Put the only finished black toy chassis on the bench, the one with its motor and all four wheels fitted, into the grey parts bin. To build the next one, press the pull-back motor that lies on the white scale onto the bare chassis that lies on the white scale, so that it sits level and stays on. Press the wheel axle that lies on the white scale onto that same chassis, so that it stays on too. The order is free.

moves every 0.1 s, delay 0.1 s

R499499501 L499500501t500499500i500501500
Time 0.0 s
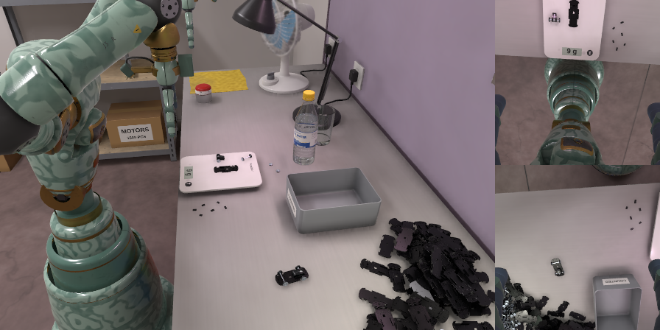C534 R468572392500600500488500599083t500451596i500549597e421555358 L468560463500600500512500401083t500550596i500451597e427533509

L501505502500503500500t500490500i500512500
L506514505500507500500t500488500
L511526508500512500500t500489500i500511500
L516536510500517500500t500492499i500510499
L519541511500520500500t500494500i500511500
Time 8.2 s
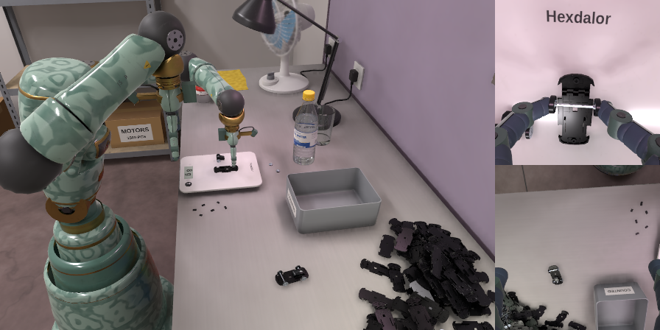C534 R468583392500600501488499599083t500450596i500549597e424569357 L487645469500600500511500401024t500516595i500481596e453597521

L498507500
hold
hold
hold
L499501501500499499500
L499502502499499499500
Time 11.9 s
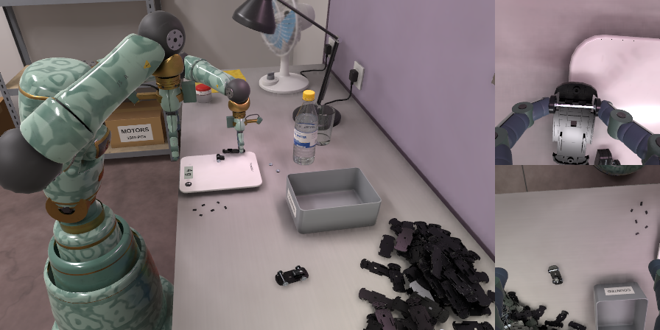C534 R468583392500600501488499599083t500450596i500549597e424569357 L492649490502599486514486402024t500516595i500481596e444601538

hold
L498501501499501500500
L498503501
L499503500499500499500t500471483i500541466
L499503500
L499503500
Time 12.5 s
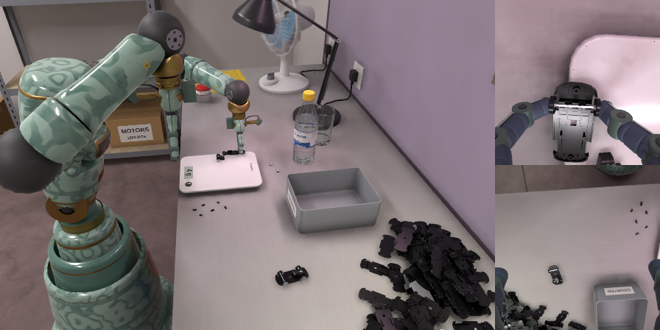C534 R468583392500600501488499599083t500450596i500549597e424569357 L492650490502599485513485402024t500516595i500481596e443602538

L499504500
L499504500
L499504500
hold
hold
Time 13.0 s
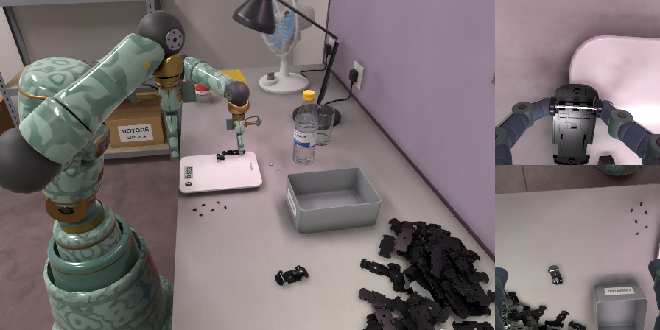C534 R468583392500600501488499599083t500450596i500549597e424569357 L492650490502599485513485402024t500517596i500481596e443602538

L499501500
L499499500
L499499500
hold
hold
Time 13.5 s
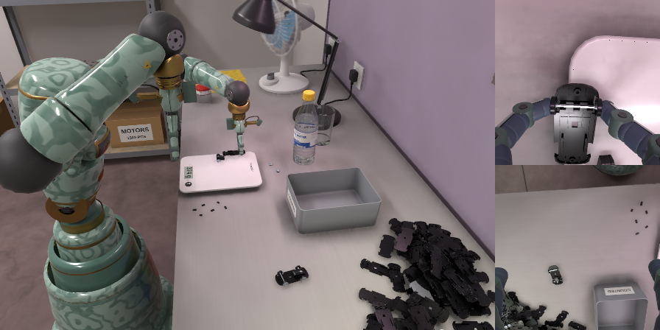C534 R468583392500600500488499599083t500450596i500549597e424569357 L492650490502599485513485402024t500517596i500482596e443602538

Lt500483493i500526488
Lt500499500i500501500
Lt500502500i500498500
Lt500504500i500497500
Lt500506500i500495500
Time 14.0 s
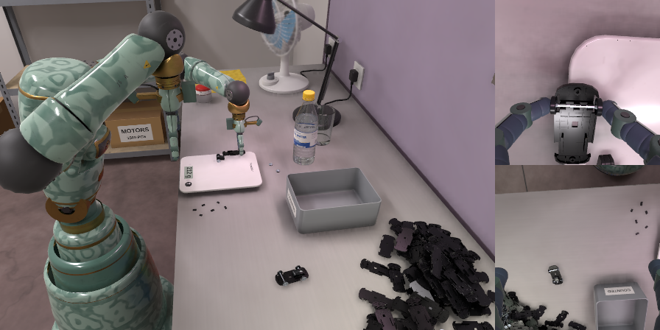C534 R468583392500600501488499599083t500450596i500549597e424569357 L492650490502599485513485402030t500520596i500479596e443602538

Lt500507500i500494501
Lt500504501i500496501
Lt500502500
hold
hold
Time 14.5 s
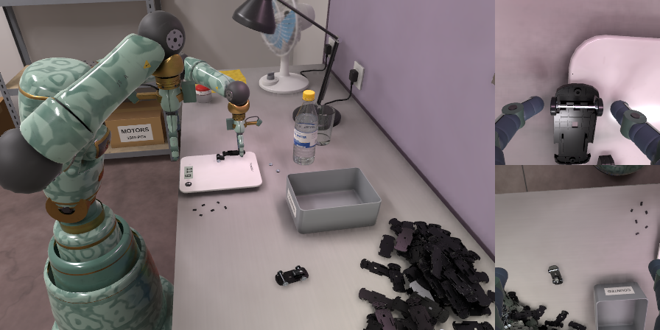C534 R468583392500600501488499599083t500450596i500549597e424569357 L492650490502599485513485402041t500526596i500474597e443602538

hold
hold
L497493499
L495483498
L486480492503500501500e501486499
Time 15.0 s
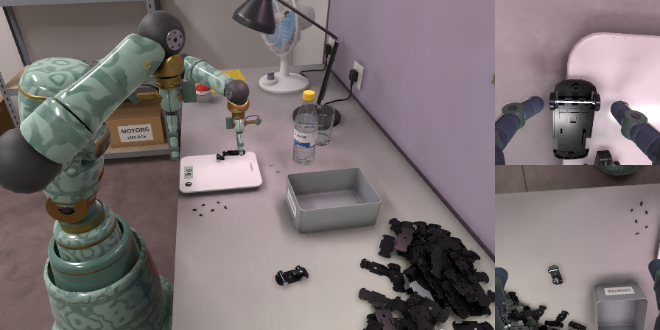C534 R468583392500600501488499599083t500450596i500549597e424569357 L491647490502599485513485402041t500526596i500474597e443601538

L473484483509501502500
L469491480511501501500
L475497484509500501500
L484499490505500501500
hold
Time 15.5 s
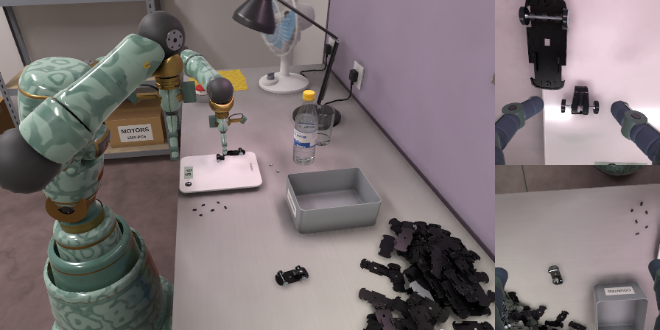C534 R468583392500600501488499599083t500450596i500549597e424569357 L479643482500600499512499401041t500526596i500474597e445595535

hold
hold
hold
L494503500
L489507499501500499500
L491510499
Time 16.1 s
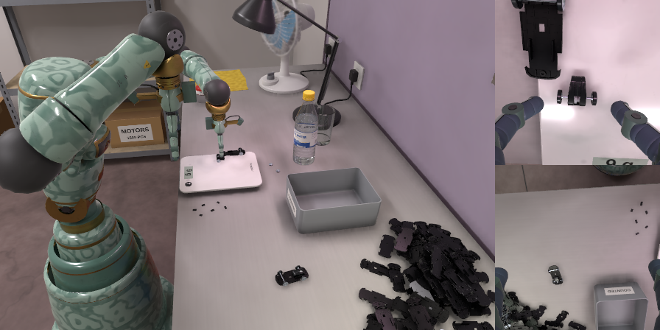C534 R468583392500600501488499599083t500450596i500549597e424569357 L477644481500600500512500401041t500526596i500474597e445596536

L495511500500500500500
L497510501
L498509501
hold
hold
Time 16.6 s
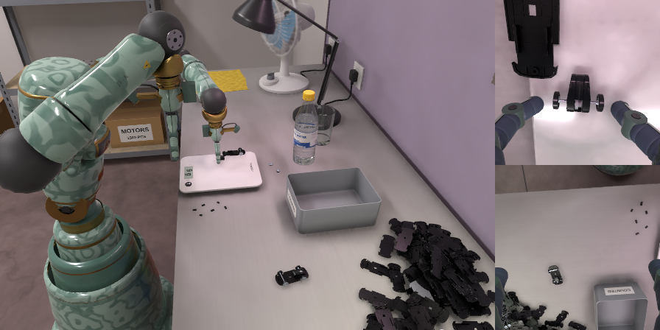C534 R468583392500600501488499599083t500450596i500549597e424569357 L476649481500600500512500401041t500526596i500474597e445599536

hold
Lt500495500i500505500
hold
Lt500495500i500505500
Lt500495500i500505500
Lt500495500i500505500
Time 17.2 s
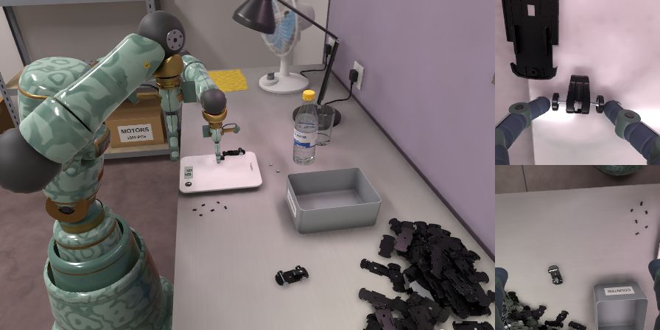C534 R468583392500600501488499599083t500450596i500549597e424569357 L476649481500600500512500401030t500521596i500479597e445599536

Li500505500
Lt500494499i500512497
Lt500481492i500529486
Lt500471483i500540471
L499500500t500469480i500540468
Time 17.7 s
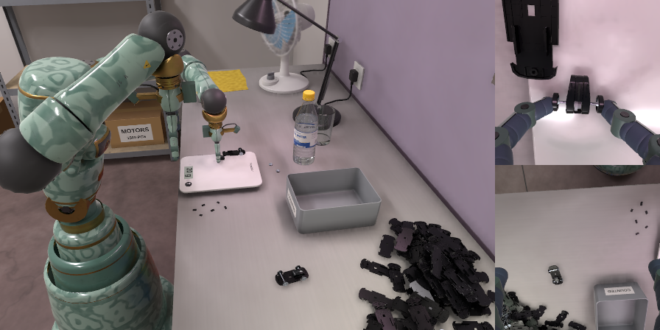C534 R468583392500600501488499599083t500450596i500549597e424569357 L476649481500600500512500401026t500519596i500482597e445599536

Lt500468480i500541467
Lt500470481
hold
L499499501
hold
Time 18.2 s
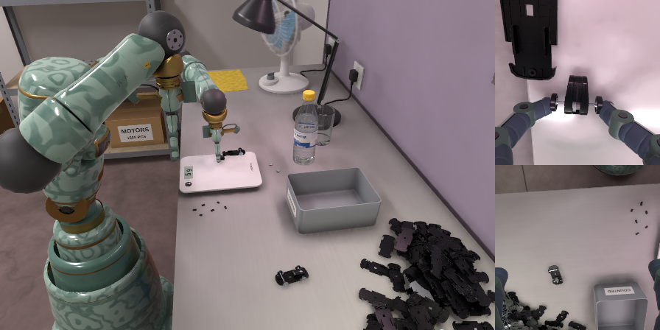C534 R468583392500600501488499599083t500450596i500549597e424569357 L476650481500600500512500401024t500517595i500482596e445599536

hold
L499495501
L499488501
L504484500499500500500
L511486501496500500500
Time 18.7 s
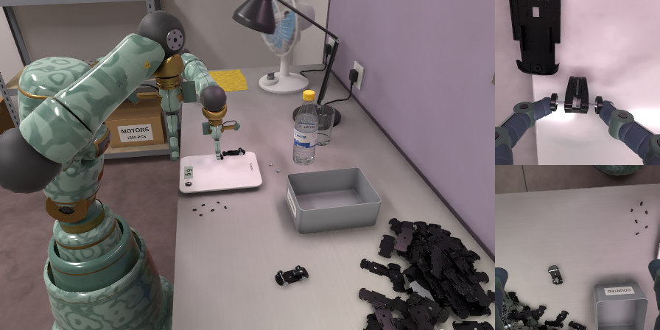C534 R468583392500600501488499599083t500450596i500549597e424569357 L477646481500600500512500401024t500517595i500482596e445597536

L519490501493499499500
L526496502492499498500
L526499501492500499500
L520500501493500499500
L511500501
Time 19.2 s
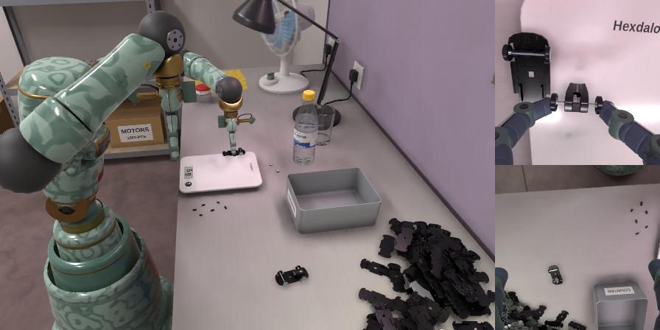C534 R468583392500600501488499599083t500450596i500549597e424569357 L489643481502599486513486402024t500517595i500482596e446598534

L504499501
hold
hold
L498501510499499500500
L497502519
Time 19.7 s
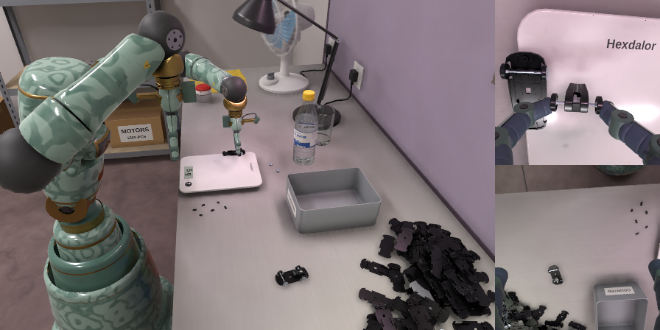C534 R468583392500600501488499599083t500450596i500549597e424569357 L490643481502599486513485402024t500517595i500482596e446598534

L497503522
L497503519
L496504511
L495504503
L494503500
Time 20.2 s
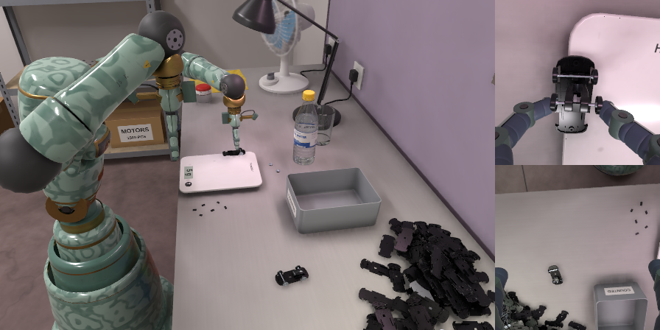C534 R468583392500600501488499599083t500450596i500549597e424569357 L489646490502599485514485402024t500517595i500482596e442600540

L492501499
L491501499
L491502499
L491502499
L491502499
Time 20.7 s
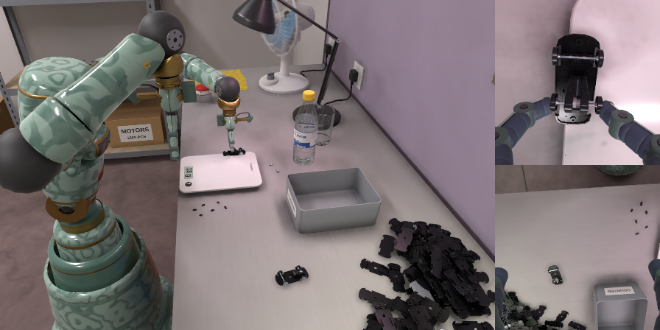C534 R468583392500600500488499599083t500450596i500549597e424569357 L485647489502599485514485402024t500517595i500482596e440600542

L492503499
L493504499
L496503500
hold
hold
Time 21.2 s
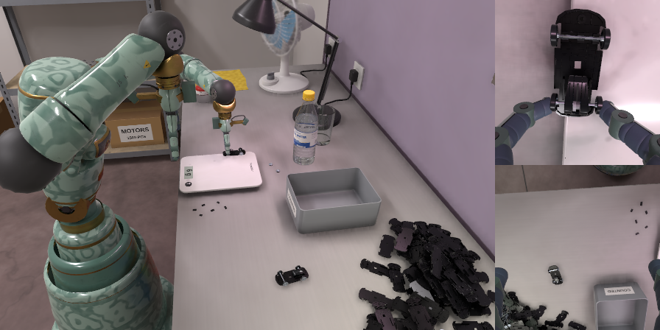C534 R468583392500600500488499599083t500450596i500549597e424569357 L482649489502599485514485402024t500517595i500482596e439601543

hold
L498501500500499500500
L498502500
hold
hold
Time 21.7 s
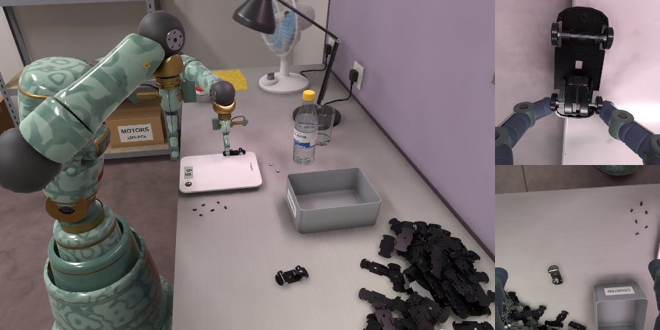C534 R468583392500600500488499599083t500450596i500549597e424569357 L482649489502599485515485402024t500517595i500482596e439602543

hold
hold
L499501500501500499500
L499502500
L499502500e502499498
L499503500e502499498
